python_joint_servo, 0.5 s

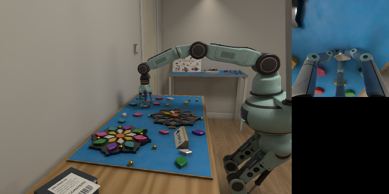R joints -1 63 43 0 67 17, 666 14 30, -1 0 -100, 96 -27 -1, 27, tips 0 -21 147, 18 10 147, -19 11 147. Torso joints 260. Base. Camera 359 1228 433, 24 -94 -26, -97 -24 -3
arm.servo_j([-0.022, 1.096, 0.743, -0.007, 1.163, 0.297])
arm.gripper.move(0.027)
arm.move_thumb(0.000, -0.021, 0.147)
arm.move_index(0.018, 0.010, 0.147)
arm.move_middle(-0.019, 0.011, 0.147)
torso.move(0.260)
base.move(0.000, 0.000, 0.000)

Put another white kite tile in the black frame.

arm.servo_j([-0.058, 0.873, 1.090, -0.013, 1.036, 0.288])
arm.gripper.move(0.013)
arm.move_thumb(0.000, -0.019, 0.146)
arm.move_index(0.016, 0.010, 0.146)
arm.move_middle(-0.016, 0.009, 0.146)
